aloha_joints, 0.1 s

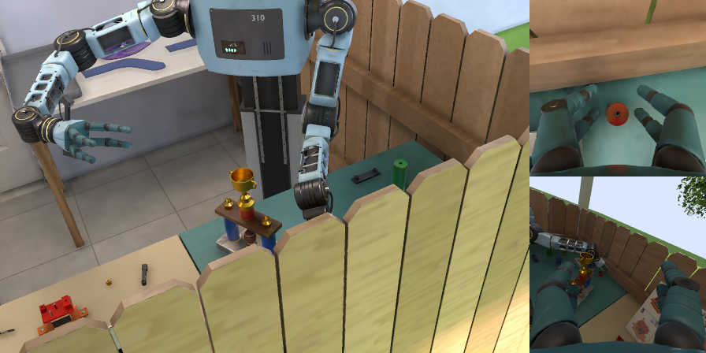R joints 66 65 -74 76 -10 70 153, 541 -228 389, 16 98 -7, 93 -13 35, 112, tips 19 -66 131, 19 66 131, -19 66 131, -19 -66 131. L joints 17 -9 7 78 -29 -58 120, 604 291 69, 55 33 -77, 50 -86 0, 50, tips 18 33 131, 19 -33 131, -19 -33 131, -19 32 131. Torso joints 790. Base. Camera 1397 372 1035, -75 -21 -62, -21 97 -8
[0.292, -0.150, 0.124, 1.361, -0.509, -1.009, 2.096, 0.45, 0.018, 0.033, 0.131, 0.019, -0.033, 0.131, -0.019, -0.033, 0.131, -0.019, 0.032, 0.131, 1.160, 1.131, -1.291, 1.335, -0.171, 1.217, 2.667, 1.00, 0.019, -0.066, 0.131, 0.019, 0.066, 0.131, -0.019, 0.066, 0.131, -0.019, -0.066, 0.131, 0.790, 0.000, 0.000, 0.000]

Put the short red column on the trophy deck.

[0.291, -0.144, 0.130, 1.289, -0.525, -0.942, 2.132, 0.45, 0.018, 0.033, 0.131, 0.019, -0.033, 0.131, -0.019, -0.033, 0.131, -0.019, 0.033, 0.131, 1.160, 1.131, -1.291, 1.334, -0.171, 1.217, 2.667, 1.00, 0.019, -0.066, 0.131, 0.019, 0.066, 0.131, -0.019, 0.066, 0.131, -0.019, -0.066, 0.131, 0.790, 0.000, 0.000, 0.000]
